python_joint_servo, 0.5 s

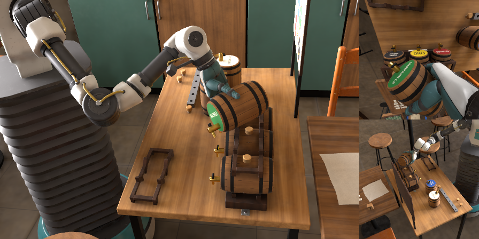R joints 16 51 104 26 -98 -96, 439 -590 261, 31 -86 -40, 11 45 -89, 96, tips 16 -13 123, 21 109 122, 4 108 126, -13 107 121, -28 104 102. Torso joints 369. Base. Camera -51 -1364 918, 30 74 -60, 89 -44 -10
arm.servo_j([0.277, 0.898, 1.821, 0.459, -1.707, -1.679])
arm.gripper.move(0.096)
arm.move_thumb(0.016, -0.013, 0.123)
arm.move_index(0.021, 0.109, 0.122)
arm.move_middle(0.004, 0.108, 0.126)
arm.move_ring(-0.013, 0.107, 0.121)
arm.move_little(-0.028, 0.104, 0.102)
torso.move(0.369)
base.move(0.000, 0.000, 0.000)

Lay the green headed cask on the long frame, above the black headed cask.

arm.servo_j([0.478, 0.942, 1.602, 0.722, -1.753, -1.496])
arm.gripper.move(0.091)
arm.move_thumb(0.013, 0.040, 0.120)
arm.move_index(0.020, 0.071, 0.127)
arm.move_middle(0.004, 0.079, 0.125)
arm.move_ring(-0.011, 0.091, 0.124)
